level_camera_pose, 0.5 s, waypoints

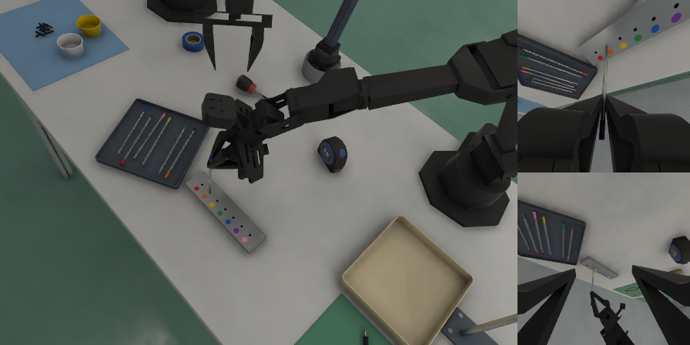R 18 545 603, 5 82 -58, 100 1 10, 66. L -8 586 384, -62 78 -7, 13 2 -99, 3. Camera 713, 11 84 53, 99 -14 0
R505636401505582442600501510066 L498646346438578493513502401003

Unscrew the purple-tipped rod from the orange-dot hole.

R505636401505582442599502511066 L498646346460578452577500437000
